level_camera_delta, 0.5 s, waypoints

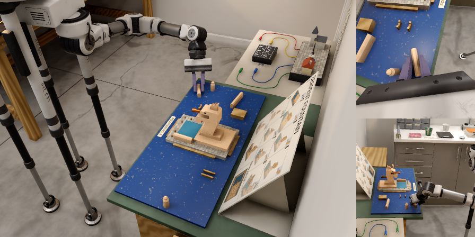R 49 779 1077, 0 77 -63, -100 1 1, 20. Base. Camera 807, -3 66 75, 100 5 0

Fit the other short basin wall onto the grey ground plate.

R500500500501499500494 B500500500
